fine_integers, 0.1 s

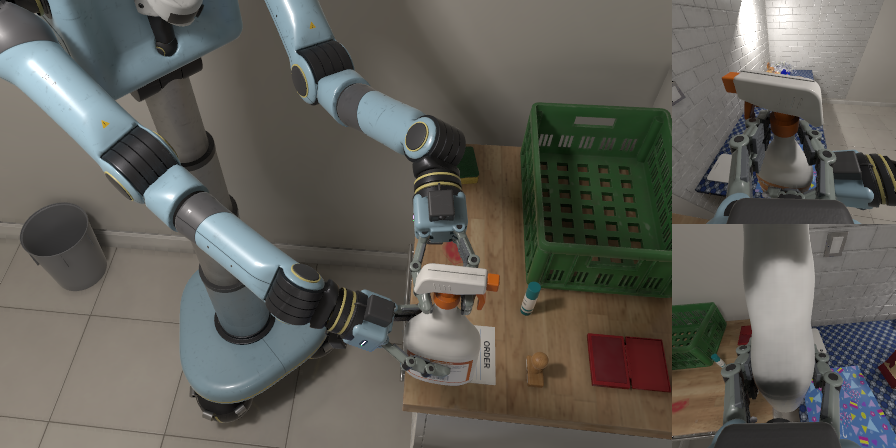R 778 31 374, 69 60 -41, 65 -76 0, 55. L 776 22 509, 77 -59 -24, -62 -78 -5, 36. Camera 1039 -306 1243, -50 33 -80, 61 79 -5
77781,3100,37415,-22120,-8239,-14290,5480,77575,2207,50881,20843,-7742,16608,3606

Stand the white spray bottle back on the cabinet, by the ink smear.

77743,3062,37586,-22094,-8230,-14321,4532,77535,2192,50895,20848,-7753,16619,2184
